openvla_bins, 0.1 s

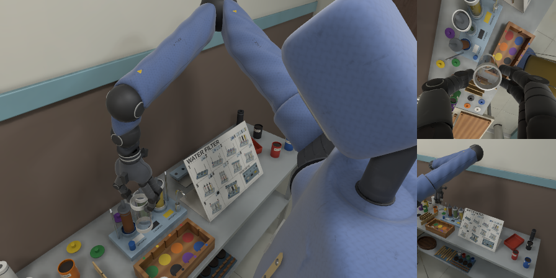R -222 197 866, -2 81 59, 94 21 -26, 49, tips 0 -36 176, 15 35 178, -15 37 178. Base. Camera 1822, 2 -81 -58

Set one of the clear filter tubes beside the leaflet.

138 141 125 127 121 123 58 128 128 128 128 128 128 128 128 128 128 128 128
